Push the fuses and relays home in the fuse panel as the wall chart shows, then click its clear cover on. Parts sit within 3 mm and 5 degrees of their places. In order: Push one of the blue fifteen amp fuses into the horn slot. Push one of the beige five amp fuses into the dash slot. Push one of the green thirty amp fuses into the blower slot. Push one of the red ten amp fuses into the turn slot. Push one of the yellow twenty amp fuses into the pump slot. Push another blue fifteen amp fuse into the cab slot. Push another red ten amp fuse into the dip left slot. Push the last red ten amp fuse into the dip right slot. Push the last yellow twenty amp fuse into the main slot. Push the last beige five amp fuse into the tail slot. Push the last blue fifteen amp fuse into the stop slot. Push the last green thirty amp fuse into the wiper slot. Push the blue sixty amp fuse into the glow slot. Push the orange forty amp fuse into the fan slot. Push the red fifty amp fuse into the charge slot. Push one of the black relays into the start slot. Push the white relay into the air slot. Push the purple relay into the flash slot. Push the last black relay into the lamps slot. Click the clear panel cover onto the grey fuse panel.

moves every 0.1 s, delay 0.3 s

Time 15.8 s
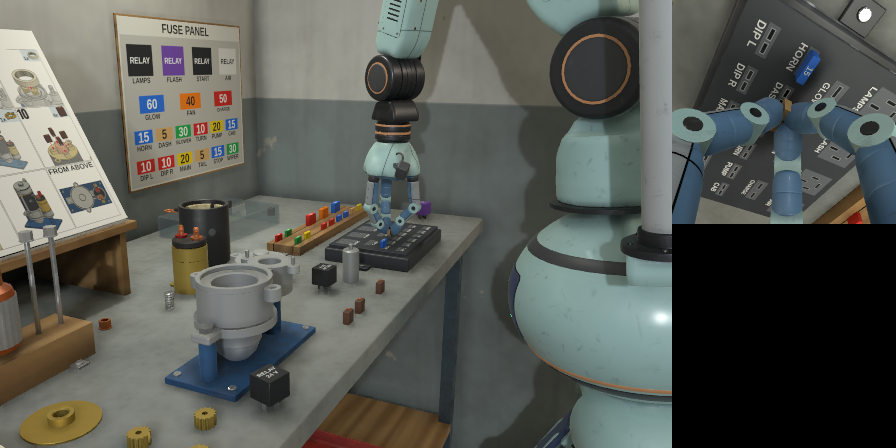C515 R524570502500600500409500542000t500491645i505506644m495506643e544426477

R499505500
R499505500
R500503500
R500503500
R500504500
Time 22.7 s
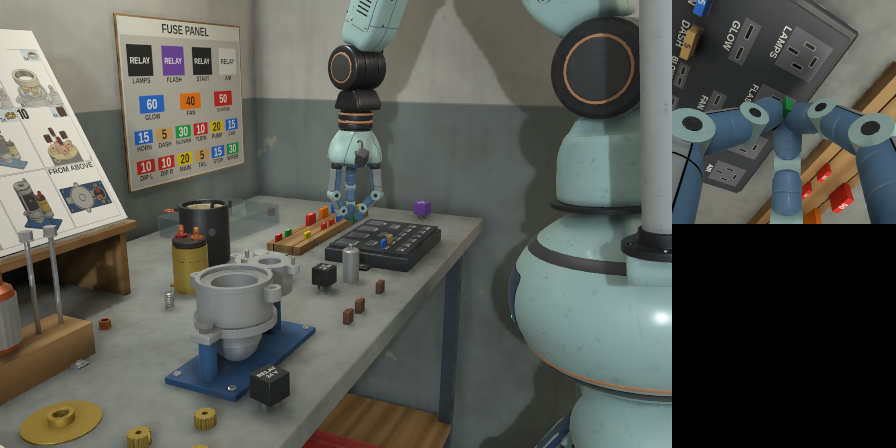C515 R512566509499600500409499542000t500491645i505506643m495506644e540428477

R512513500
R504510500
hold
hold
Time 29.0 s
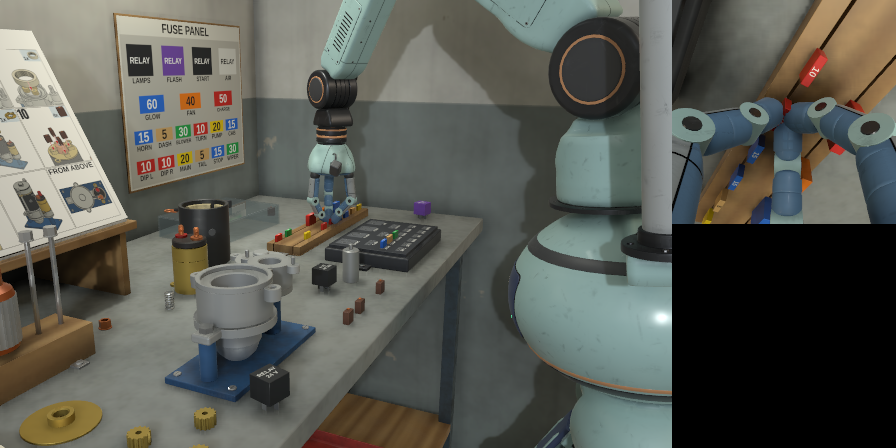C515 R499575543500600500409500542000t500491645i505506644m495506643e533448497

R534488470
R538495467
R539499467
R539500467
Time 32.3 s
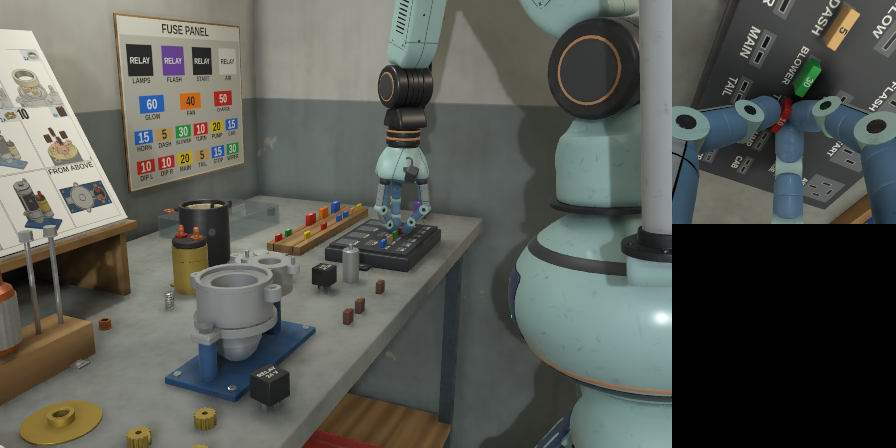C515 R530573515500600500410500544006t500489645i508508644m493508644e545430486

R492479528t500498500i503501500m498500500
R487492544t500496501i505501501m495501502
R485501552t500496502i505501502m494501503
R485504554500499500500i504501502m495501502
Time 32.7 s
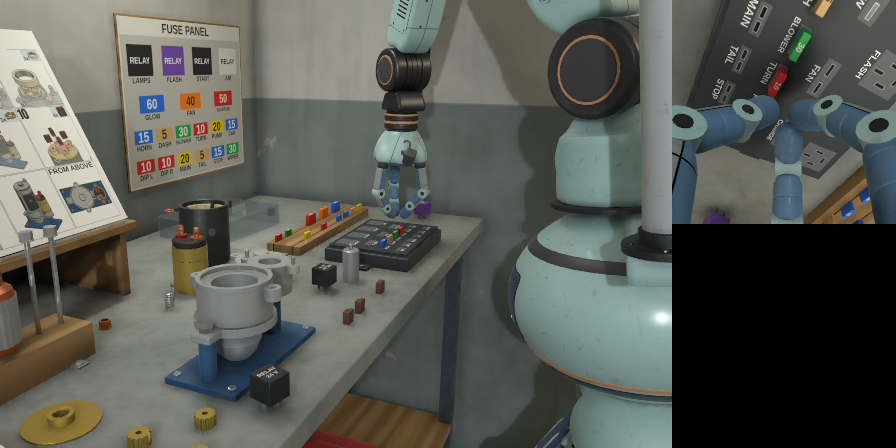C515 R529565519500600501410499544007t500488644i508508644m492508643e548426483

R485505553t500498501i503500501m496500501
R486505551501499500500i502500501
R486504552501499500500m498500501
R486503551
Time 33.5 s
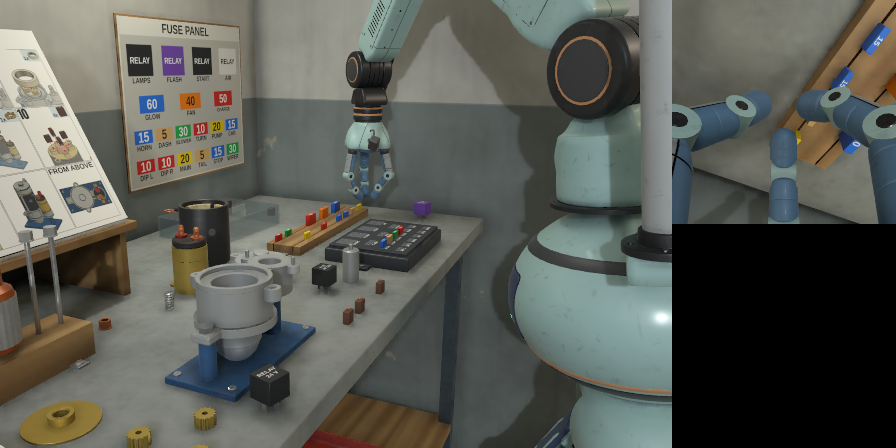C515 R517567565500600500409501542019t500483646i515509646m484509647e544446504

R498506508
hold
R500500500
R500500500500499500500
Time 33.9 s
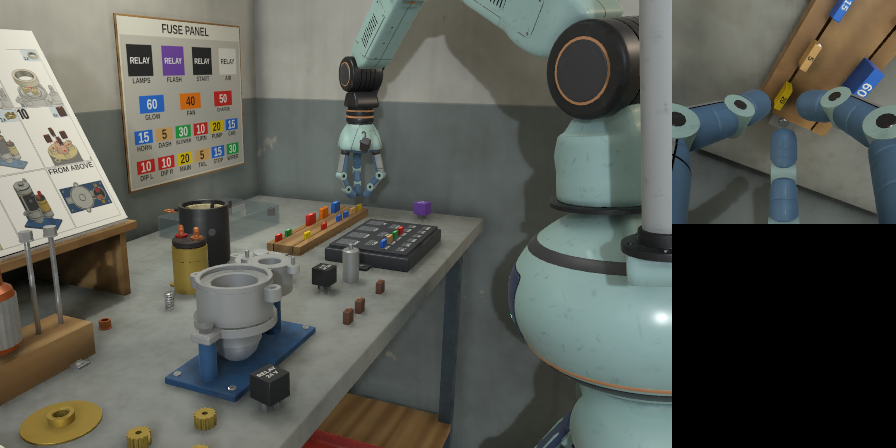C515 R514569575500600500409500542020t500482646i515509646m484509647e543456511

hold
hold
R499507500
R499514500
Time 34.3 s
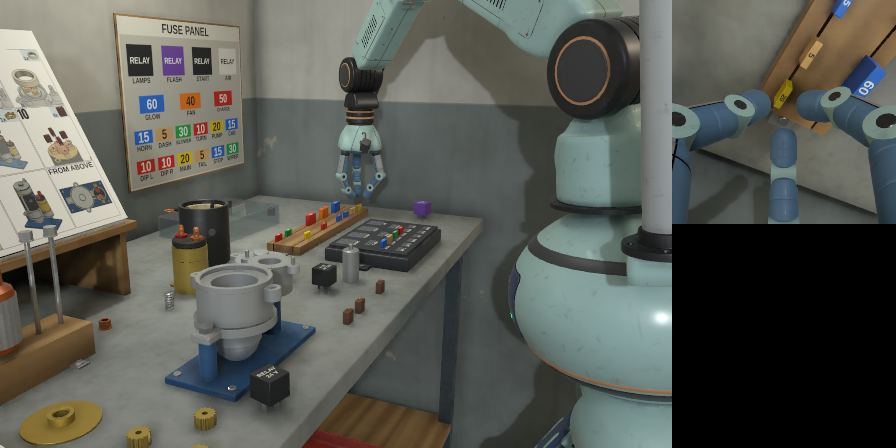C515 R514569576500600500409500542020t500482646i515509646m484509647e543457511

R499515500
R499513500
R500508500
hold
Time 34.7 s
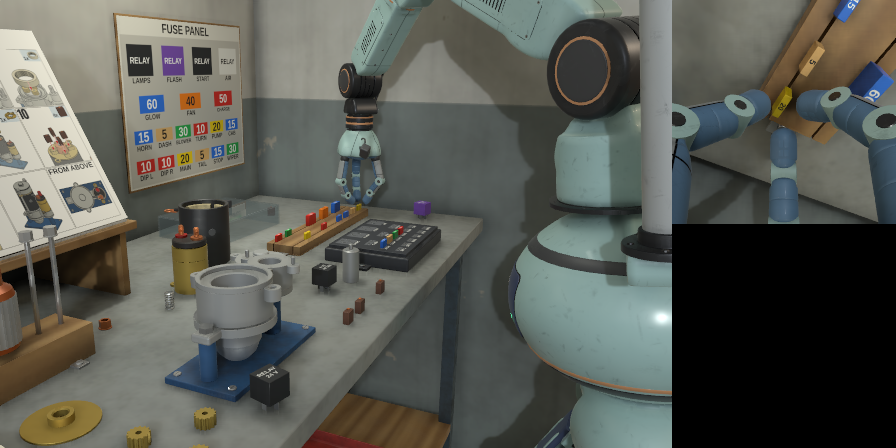C515 R514572576500600500409500542020t500482646i515509646m484509647e542458512

hold
Rt500504500i496498500m505498500
hold
Rt500504500i496497500m505497500
Rt500504500i496497500m505497500
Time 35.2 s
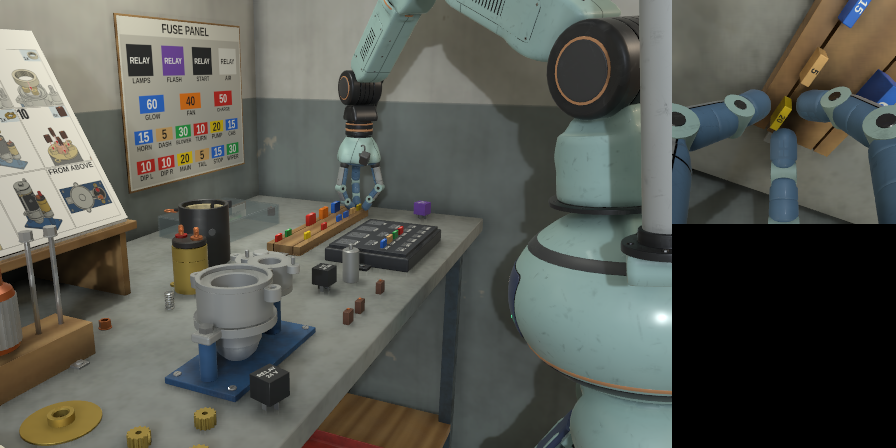C515 R514576576500600500409500542020t500482646i515509646m484509647e542461513

Rt500504500i496497500m505497500
Rt500501500i496497500m503498500
Rt500513493i483490489m517490488
Rt500526482i469482472m531481471
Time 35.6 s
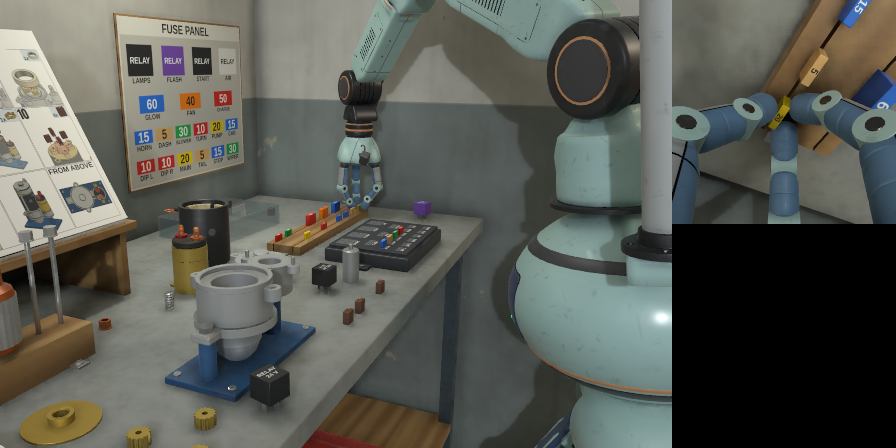C515 R514576576500600500409500542009t500487647i511506647m490506647e542461513

Rt500534473i463478457m537477456
Ri465478459m536478459
Ri465478460
Rt500532476
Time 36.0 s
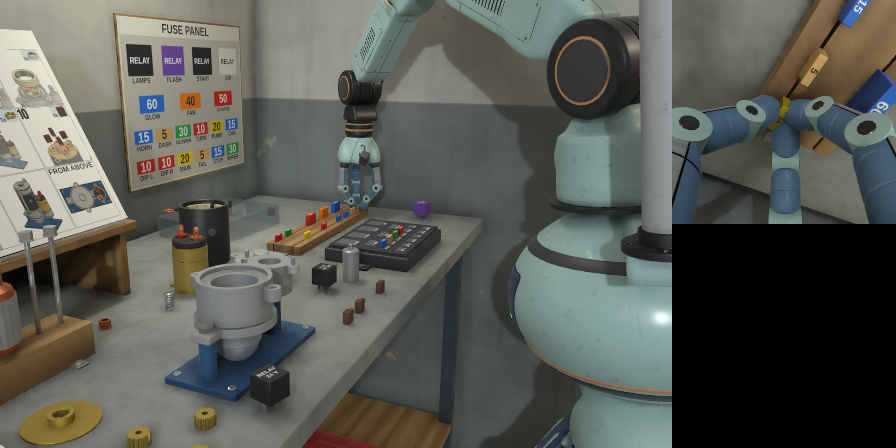C515 R513576576500600500409500542000t500489645i505504645m495504645e542461513

hold
R500498500
R500490500
R501482498t500532475
R505478487
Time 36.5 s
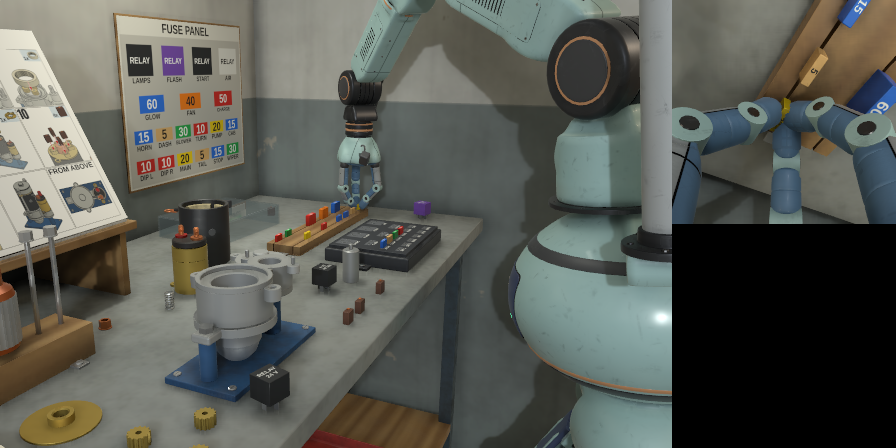C515 R514576576500600500409500542000t500490645i505505644m495505644e542461513

R510478475
R514485463
R516494457
R517498455
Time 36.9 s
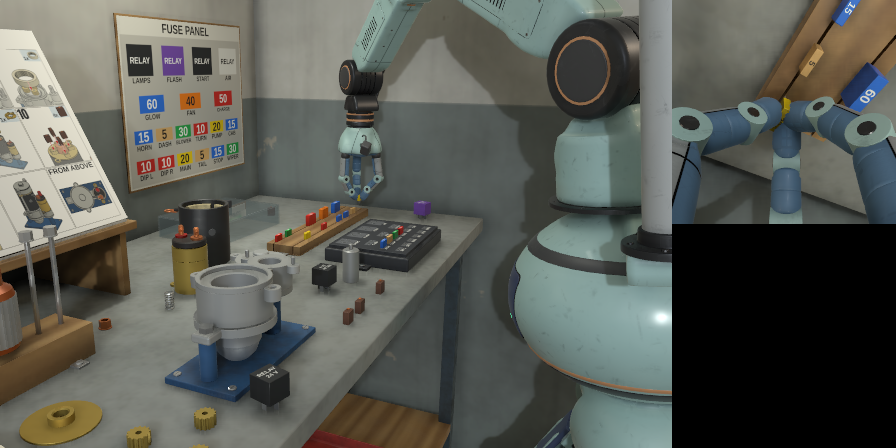C515 R514569574500600500409500542000t500490644i505505644m495505644e543455510

R517500455
R517500455
R517500455
R516500456
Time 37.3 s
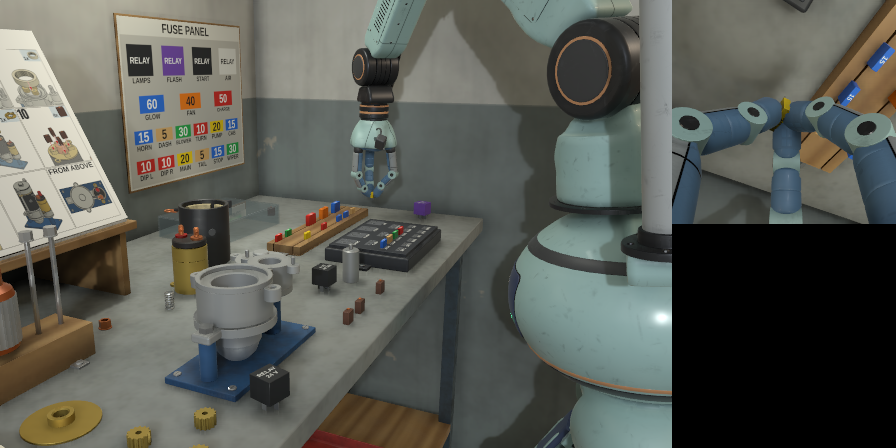C515 R521565556500600501409500542000t500490644i505505644m495505644e546441500

R516500457
R515501461
R512504469
R507509481
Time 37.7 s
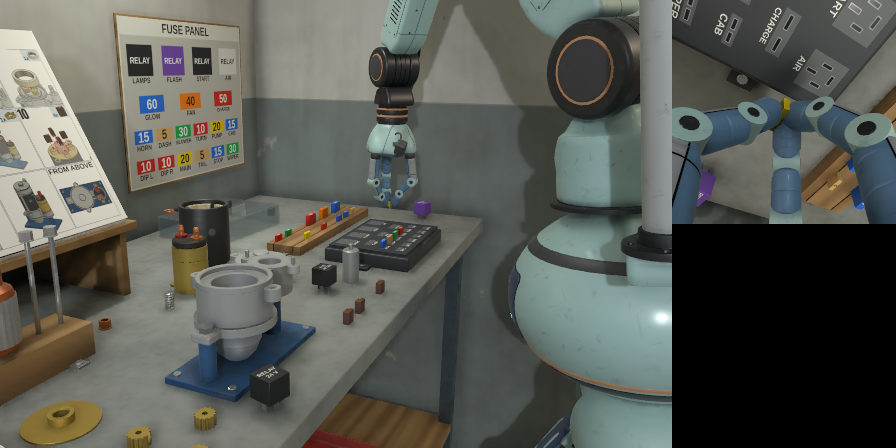C515 R528565536500600501409500542000t500490644i505505644m495505644e549431491

R503512493
R501509498
hold
hold
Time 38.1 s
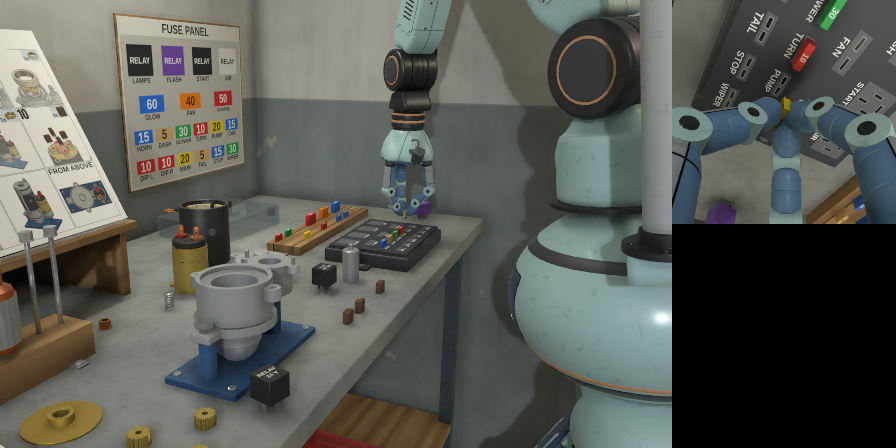C515 R533567522500600501409500542000t500490644i505505644m495505644e550428486

hold
R499503501500502500500
R499505501500504500500
R499504500
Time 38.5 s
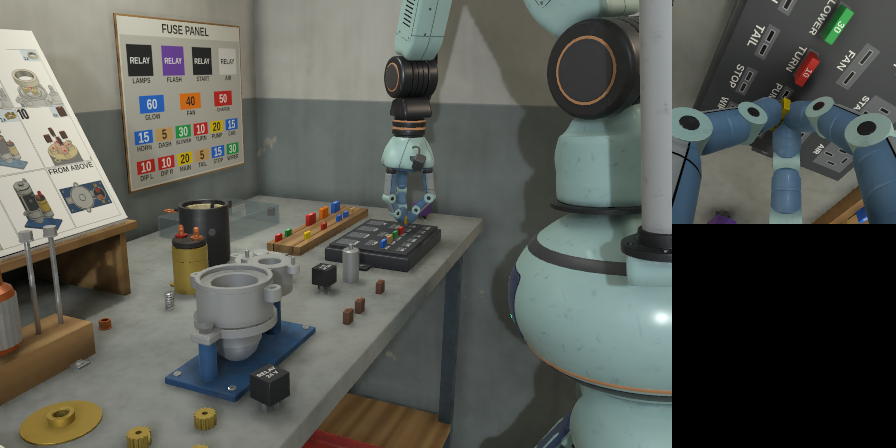C515 R533569522500600500409500542000t500490644i505505644m495505644e549429487

R499503500
R500503500
R500503500
R501506500
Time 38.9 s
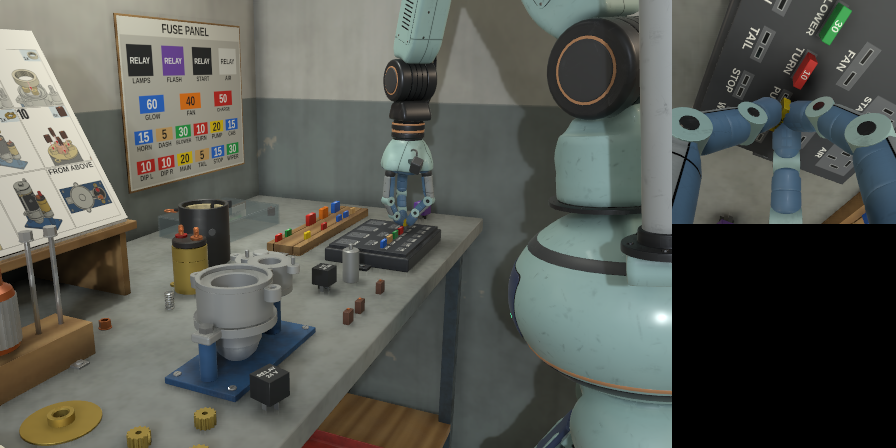C515 R533571522500600500411500545000t500490644i505505644m495505644e548430488

R501508500
R500510500t500531476
R500511500
R500509500
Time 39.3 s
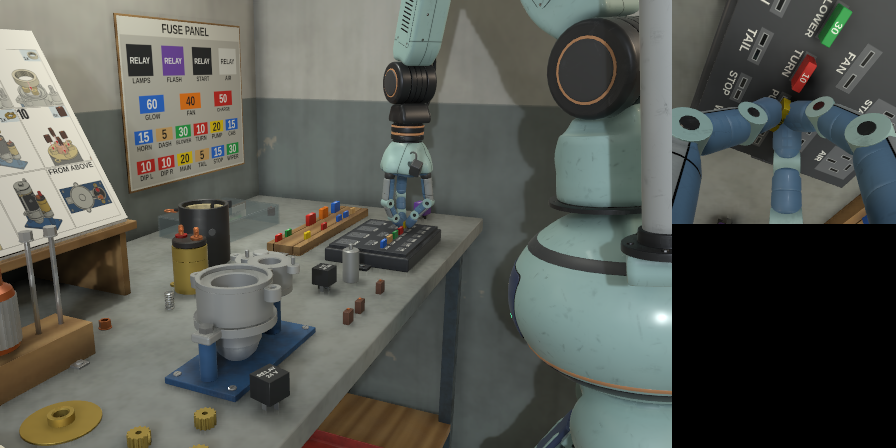C515 R533572522500600500411500545000t500491644i505505644m496505644e548431489

hold
hold
R500505500t500517490i479487483m521486483
R500502500t500500499i499500500m501500500
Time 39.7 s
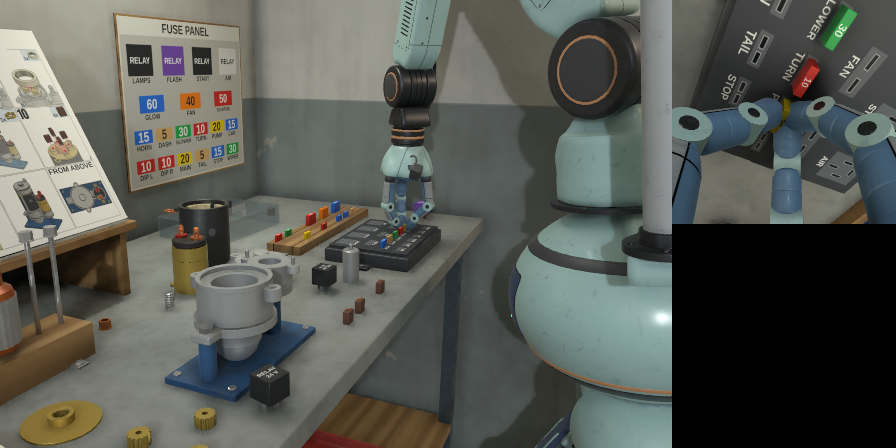C515 R533573522500600500411500545000t500491644i505505644m496505644e547432490

R500501500t500498500i501501500m498501500
R500501499t500497500i503502500m497502500
R500500499
R500497500
R499483502
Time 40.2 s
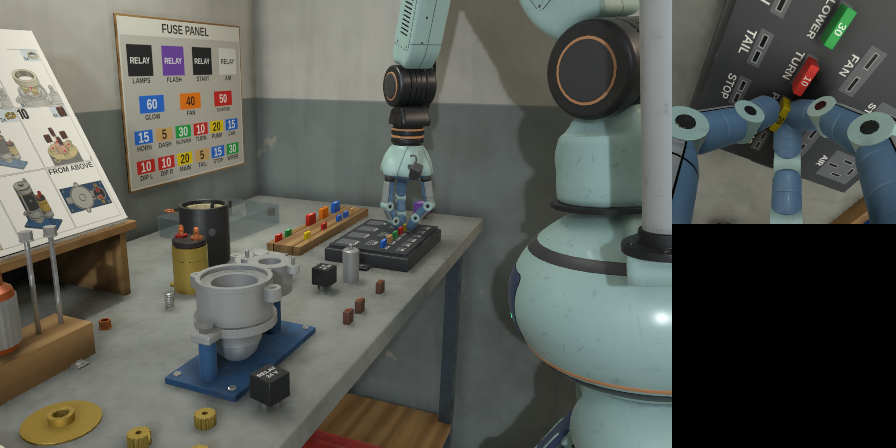C515 R533573522500600500411500545003t500488645i506506645m494506645e547431489

R497471507t500501500i501500500m499500500
R488476520500499500500t500499501i504501501m495501501
R477489534t500497501i505501501m494501501
R469501541500499500500t500496501i505501501m494501501
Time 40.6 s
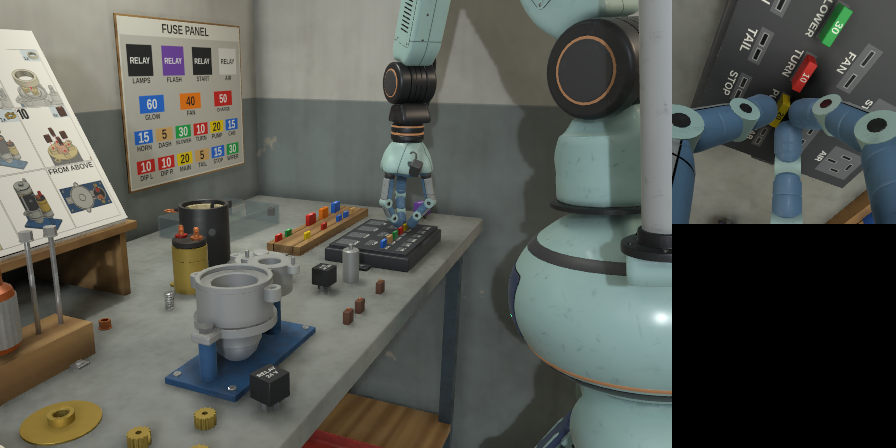C515 R533570522500600500411500545008t500487644i508507645m492508645e548429488

R467506541500498500500t500497501i504501501
R468507540
R469506540t500499501
R472505538
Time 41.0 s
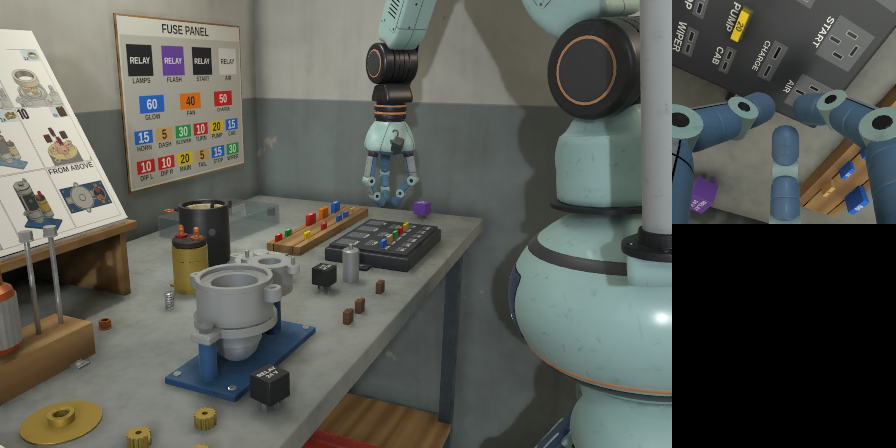C515 R524564535500600500410500544015t500484645i513508646m487508646e547431490

R477504532501499501500
R484507523
R491509513
R496506505
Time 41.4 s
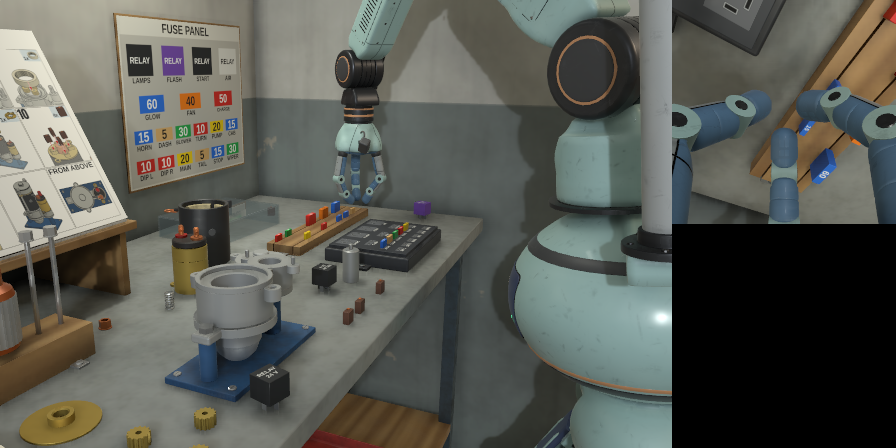C515 R512566551501600500410501543019t500482646i515509646m485509646e541443499

hold
R500500500
hold
R500501500
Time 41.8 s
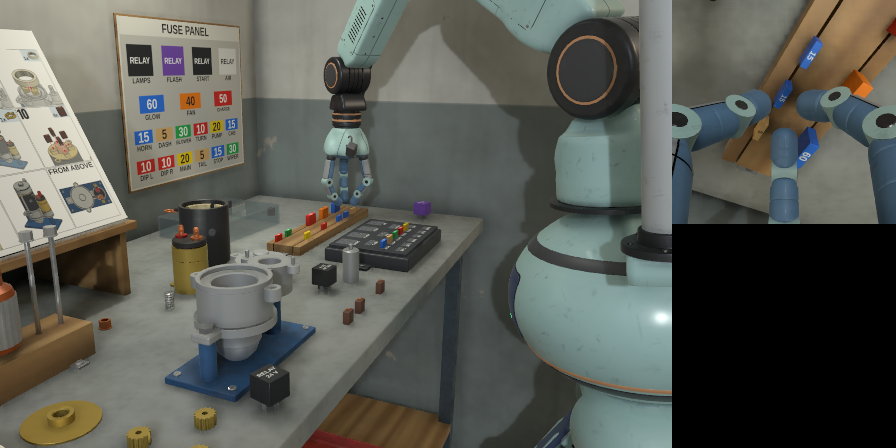C515 R506569560500600500409500542019t500482647i515509646m485509646e539449503

R500507500
R500513500
R500515500
R500512500
R500507500
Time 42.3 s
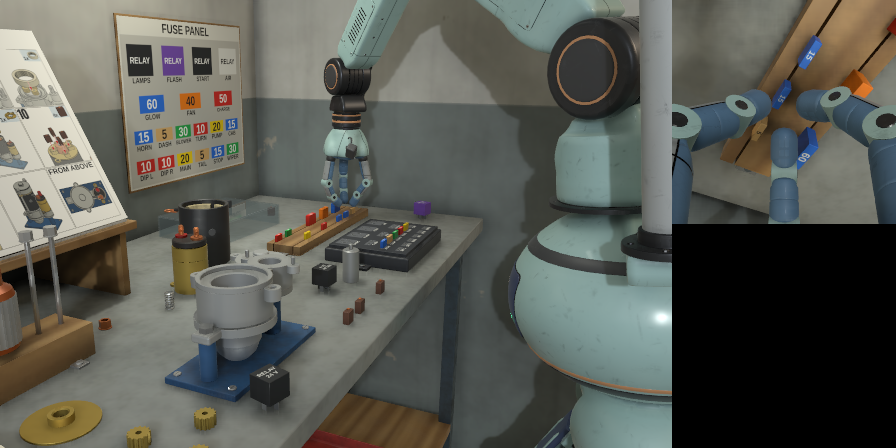C515 R506571560500600501409500542019t500482647i515509646m485509646e538450504

hold
hold
Rt500505500i496498500m503498500
hold
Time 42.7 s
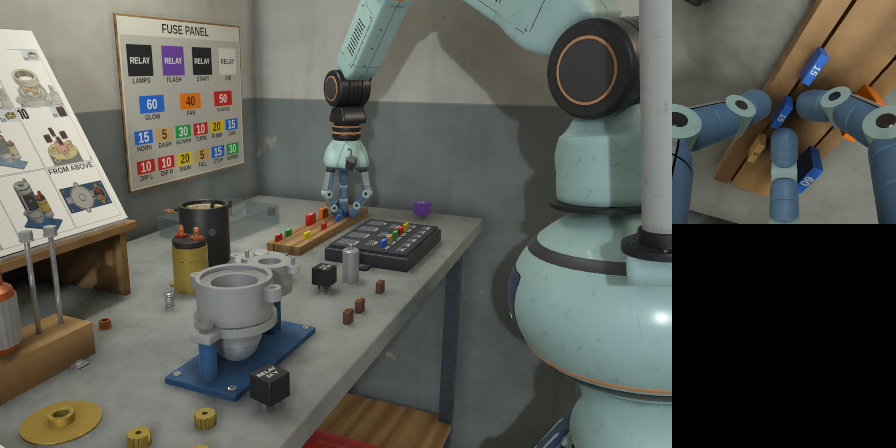C515 R506576560500600500409500542019t500482647i515509646m485509646e537453505

Rt500505500i496498500m503498501
Rt500505500i496497500m503498500
Rt500505500i496497500m504498500
Rt500501499i499499499m501499499
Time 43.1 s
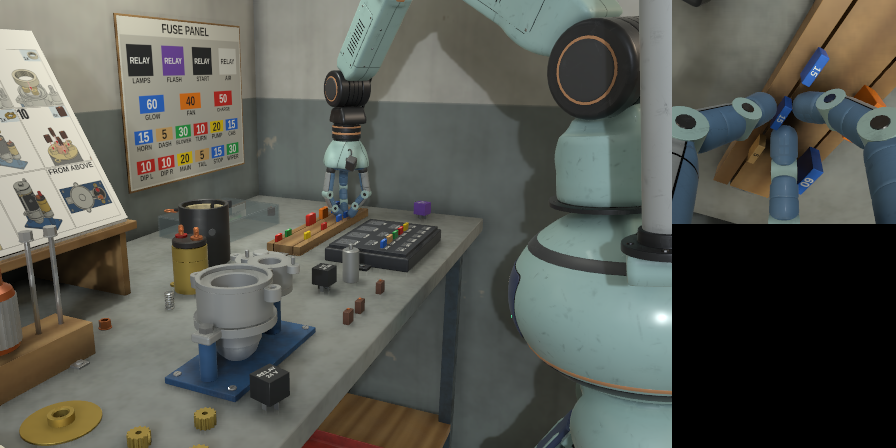C515 R506576560500600500409500542013t500486647i513508647m487508646e537453505

Rt500514491i482489487m518489488
Rt500527481i468481471m532481472
Rt500535472i463477459m537477460
Ri466478462m534478462
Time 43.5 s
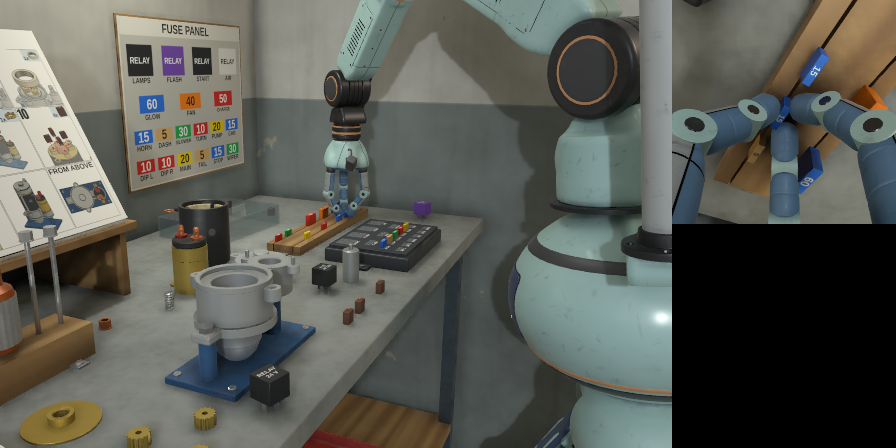C515 R506576560500600500409500542009t500489648i511507647m489507647e537453505

Rt500533474
hold
hold
R500489500
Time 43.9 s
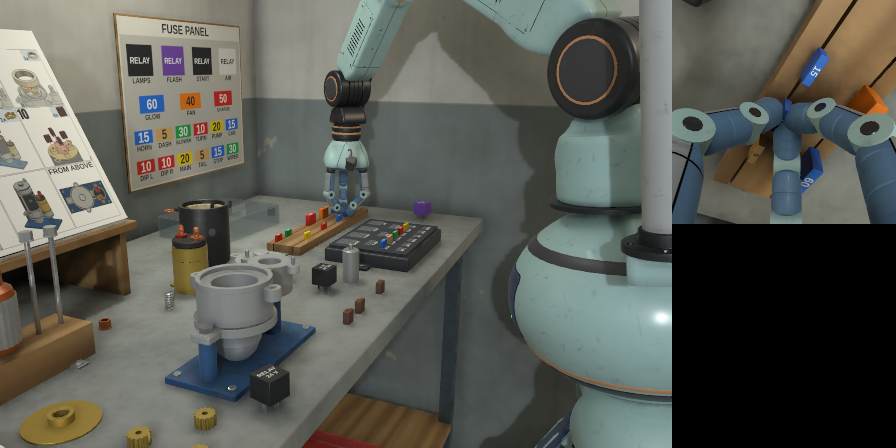C515 R506576560500600500409500542000t500491645i504506643m495506644e537453505

R502479498
R513476487
R524478475
R533486467
R537496464
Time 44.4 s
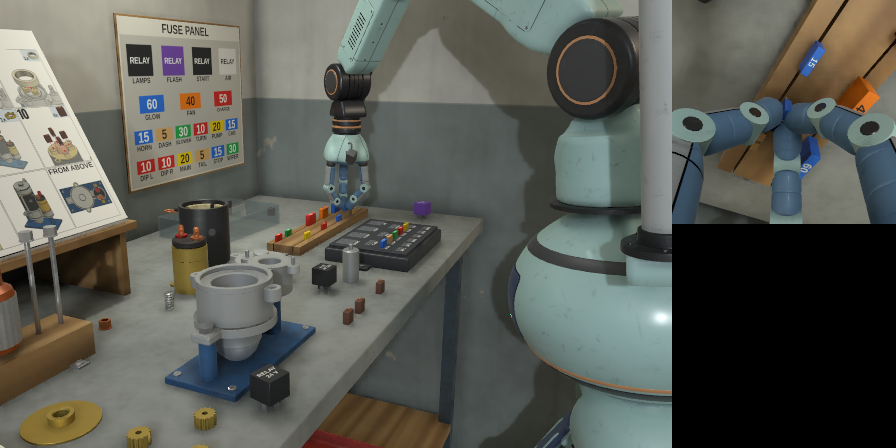C515 R507571559500600501409500542000t500491645i504506643m495506644e538450504

R538500463
R537500463
R535501465
R529503471
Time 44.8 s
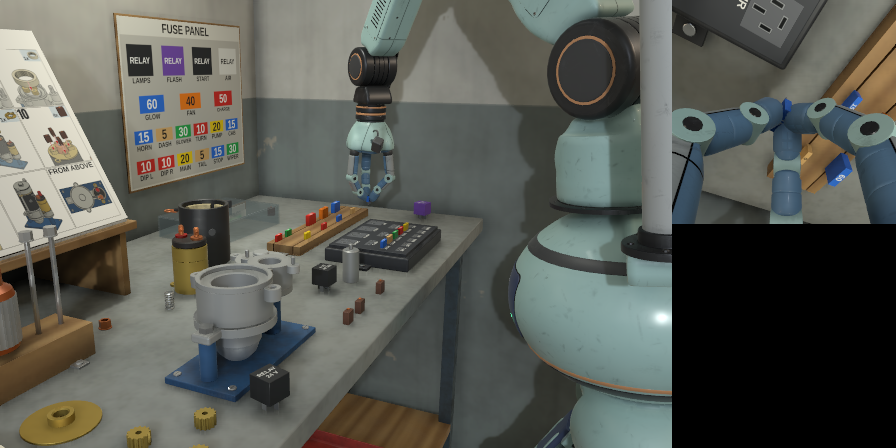C515 R520565546499600501409499542000t500491645i504506643m495506644e545437495

R519508482
R508513493
R503510497
hold
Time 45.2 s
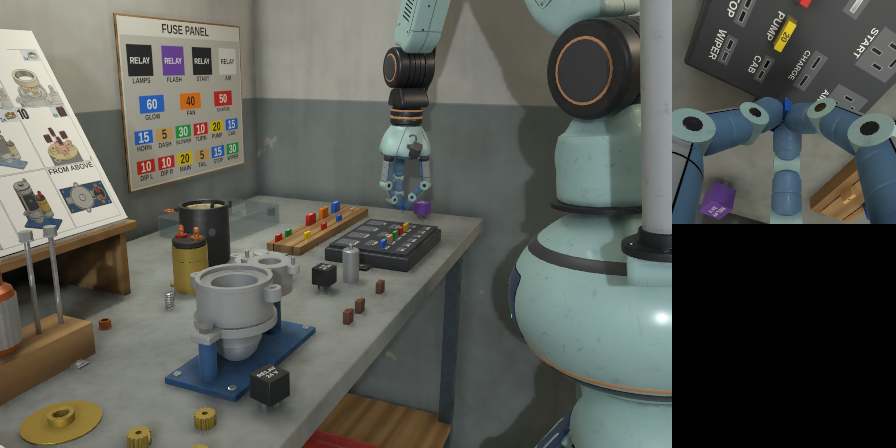C515 R534566531499600501409499542000t500491645i504506643m495506644e551429489

R500500500
hold
hold
R499503500
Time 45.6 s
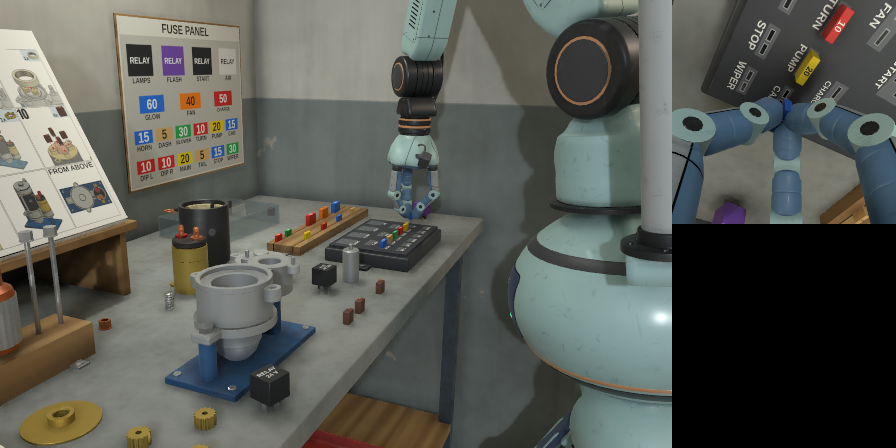C515 R537569528500600500409499542000t500491645i504506643m495506644e551430490

R499506500
R499505501
R500503501
R500503500
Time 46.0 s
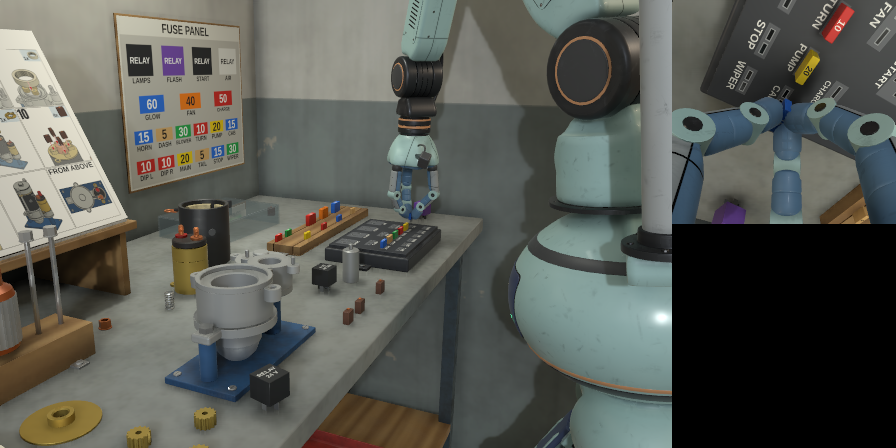C515 R536570529500600500409500542000t500491645i504506643m495506644e551430491

R500504500
R500506500
R500509500
R500511500t500532475
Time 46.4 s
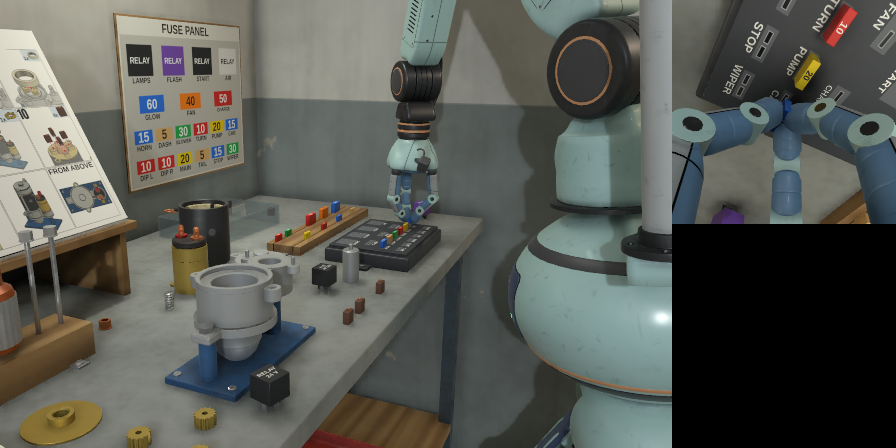C515 R536571529500600500409499542000t500491645i504506643m495506644e550431492

R500512500
R500510500
hold
hold
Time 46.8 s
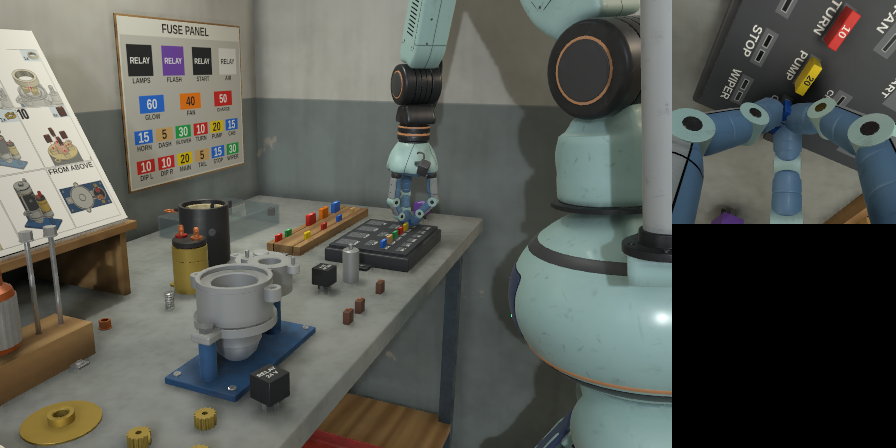C515 R536573529500600501409499542000t500491645i504506643m495506644e549433493

R499505500t500517489i480486484m520486484
R499502500t500500501i499500500m501500500
R500501500t500498500i502501500m498501500
R500501500t500498500i502502500m498502500
R500500500t500498499
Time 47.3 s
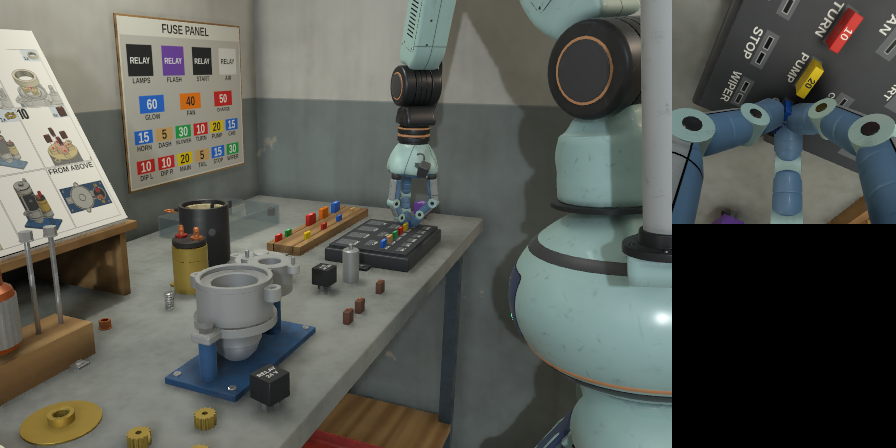C515 R536573529500600500409500542000t500492644i504506644m495506644e549433493

R499497500
R497485499
R493474497t500499500i501500500m499500500
R478477493i503501500m497500500
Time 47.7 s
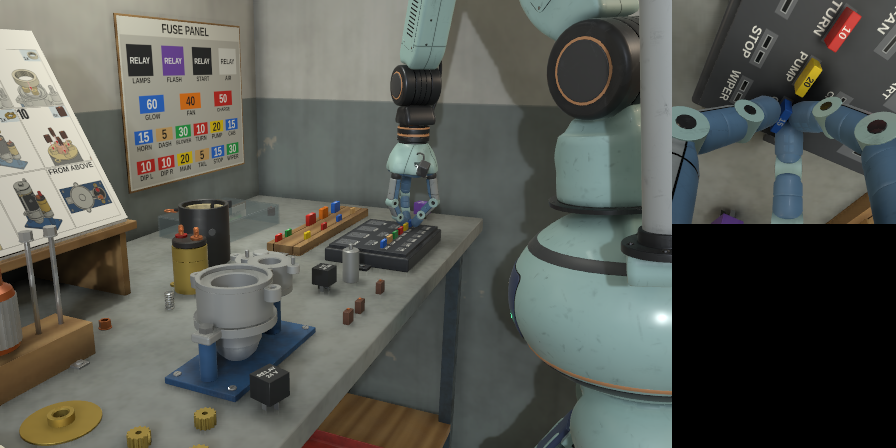C515 R536573529500600500409500542007t500488645i507508644m492508644e549432493

R463487489t500497501i505501501m495500501
R454494488t500496502i506500502m495501502
R452499489i505500502m496501502
R451501489m497501501
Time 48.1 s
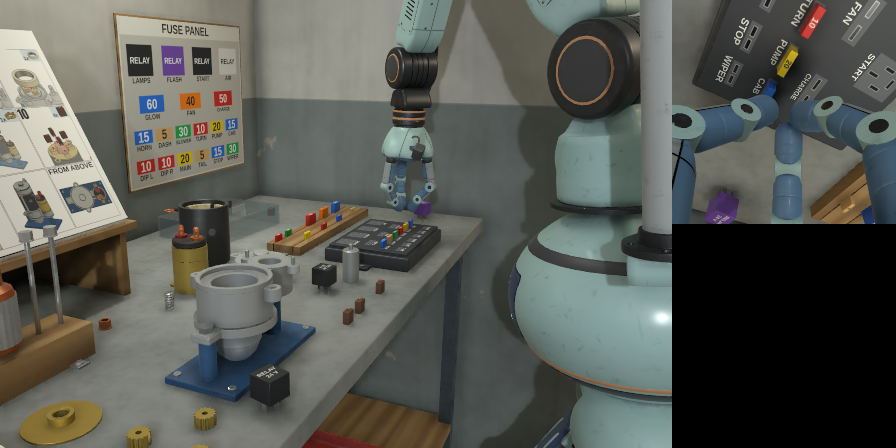C515 R532565527500600501409499542009t500487644i508509644m491508644e550428487

R452502489t500499501i502500501m498500501
R453502489t500499500
R453503489
R454504490
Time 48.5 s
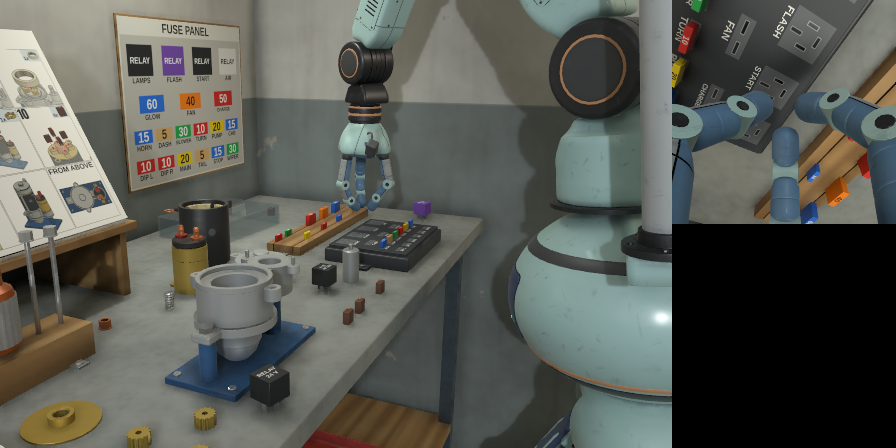C515 R511564523500600501409500542017t500483646i514509646m486509646e542430483

R456505490499500501500
R460506491
R467506492
R478508495
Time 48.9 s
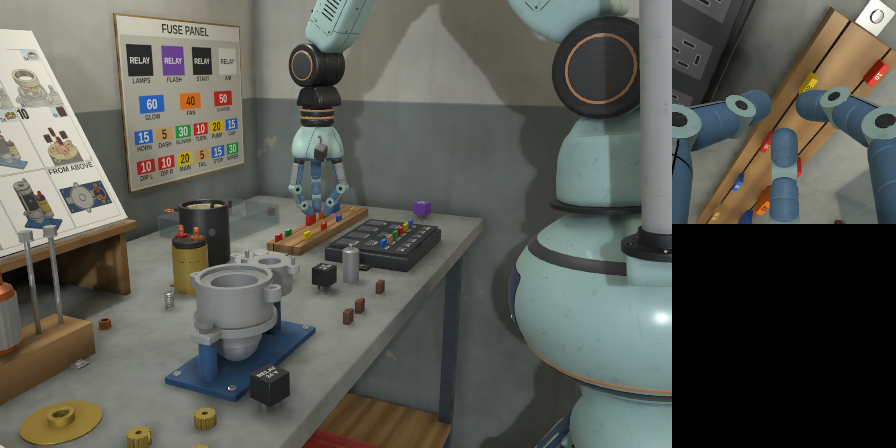C515 R490565518501600501409500542019t500482646i515509647m485509647e532436481

R488510497
R495507499
hold
hold
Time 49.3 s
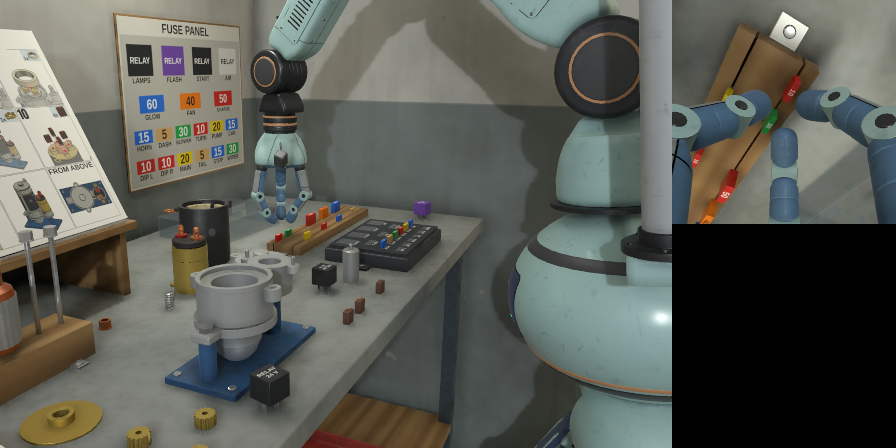C515 R476568515500600500409500542019t500482646i515509647m485509647e524442480

hold
hold
R501507501
R501513501
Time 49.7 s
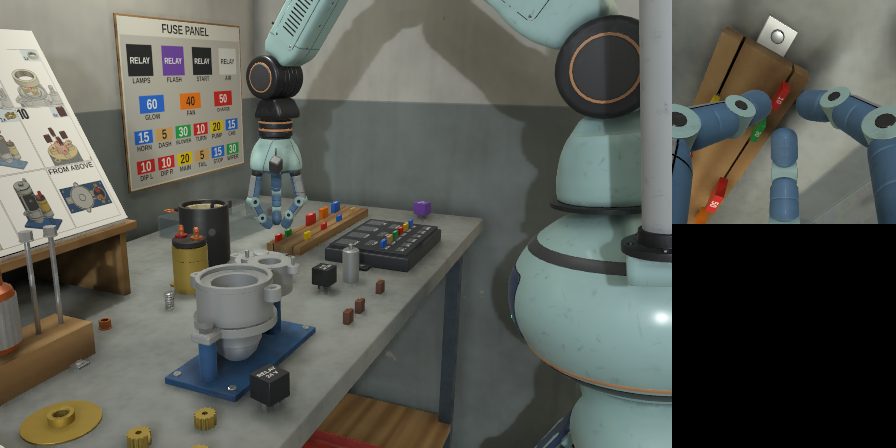C515 R474570515500600500409500542019t500482646i515509647m485509647e523444480

R500515501
R500512501
R500507500
R500502500
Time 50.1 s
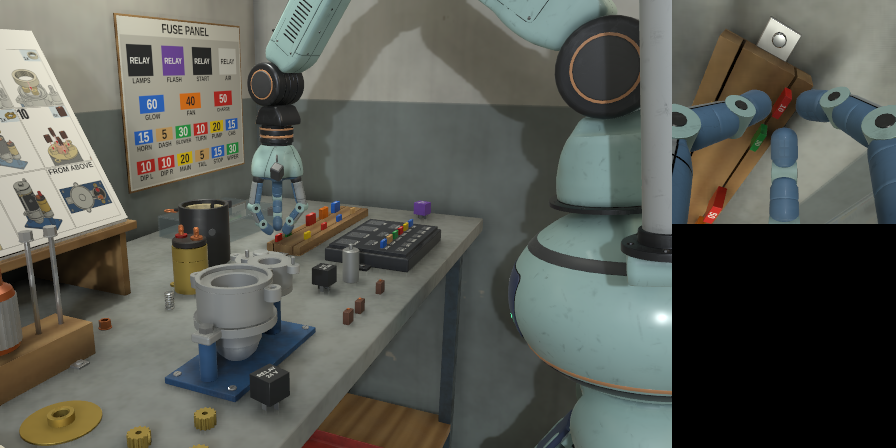C515 R475573515500600500409500542019t500482646i515509647m485509647e522445481

hold
Rt500504500i496497500m504497500
hold
Rt500504500i495497500m505497500
Rt500504500i495498500m505497500
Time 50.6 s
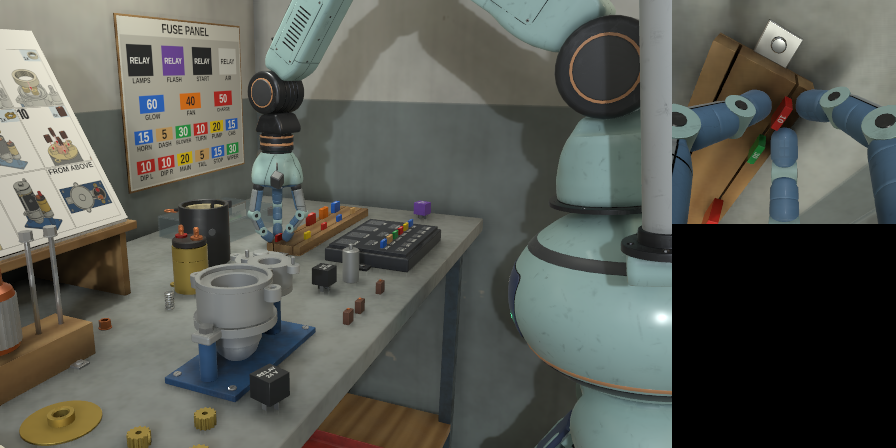C515 R475576515500600500409500542019t500482646i515509647m485509647e521448482

Rt500504500i495498500m505497500
Rt500506497i492495495m509495495
Rt500519488i476485480m525485480
Rt500530477i465479463m535479463
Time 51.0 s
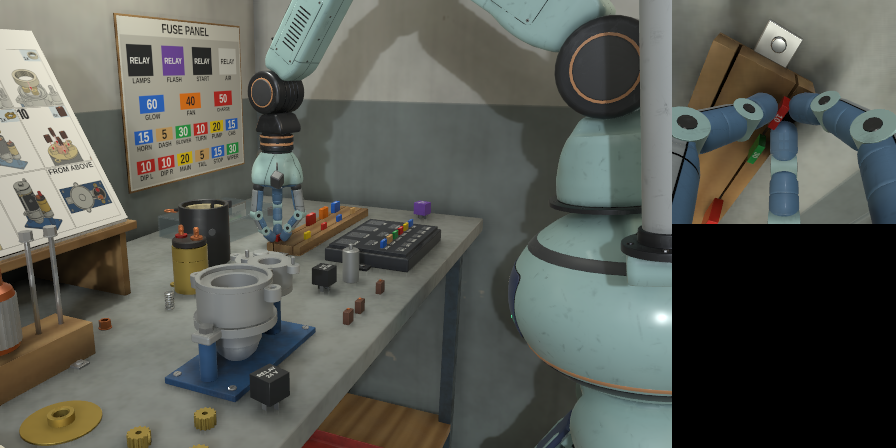C515 R475576515500600500409500542009t500487647i510506647m490506648e521448482

Rt500533474i464478459m536478459
hold
hold
R500491500t500531476
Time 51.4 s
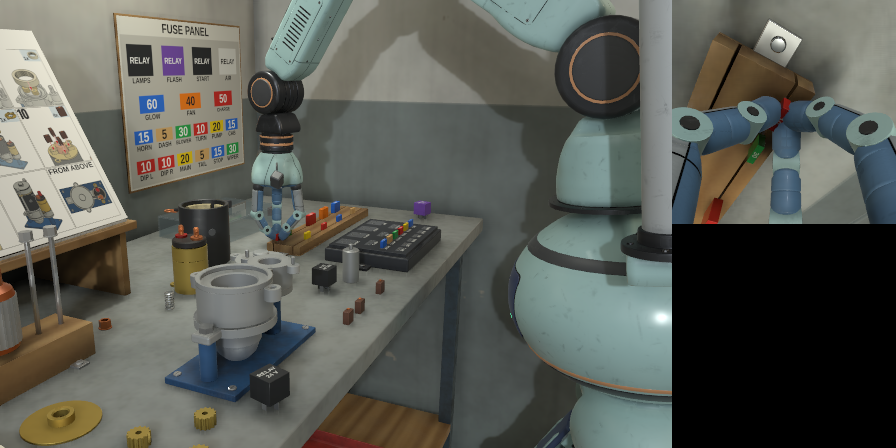C515 R475576515500600500409500542000t500490645i505505644m495505645e521448482

R502481499
R513476494
R525478489
R535485485
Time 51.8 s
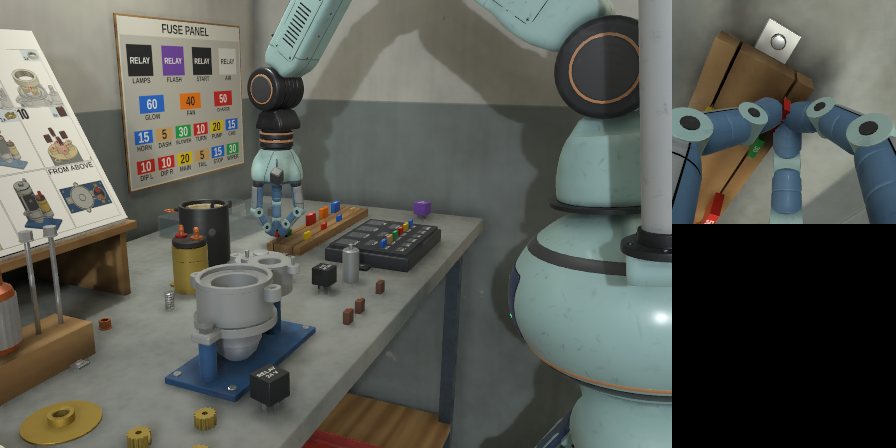C515 R475573515500600500409500542000t500491644i505505644m495505644e521447482

R541494482
R543499481
R544500482
R544500482
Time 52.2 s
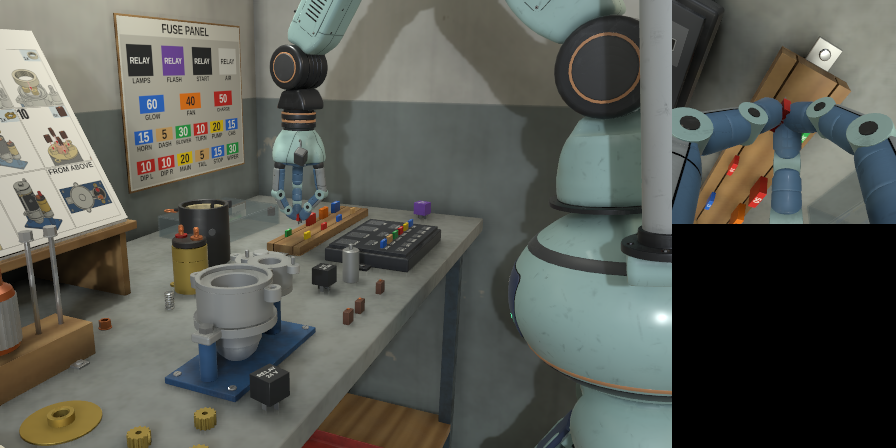C515 R485565511499600500409499542000t500491644i505505644m495505644e529436477

R544500481
R544500481500500499500
R543500481
R538502483
